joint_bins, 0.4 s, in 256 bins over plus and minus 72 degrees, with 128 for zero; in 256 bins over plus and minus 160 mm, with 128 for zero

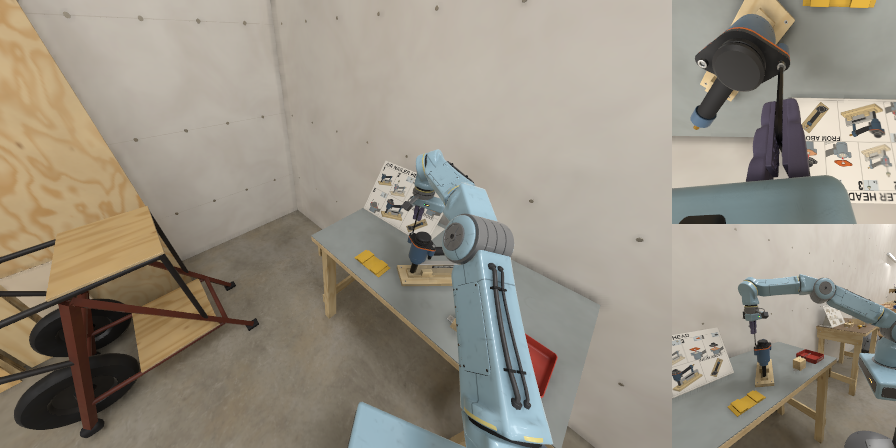R joints -8 59 18 37 -48 104 2, 731 161 1095, -1 0 -100, 27 96 -1, 4. Torso joints 584. Camera 21 214 1583, 73 27 -63, 34 -94 0

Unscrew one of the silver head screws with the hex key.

125 126 116 130 140 125 202 0 128
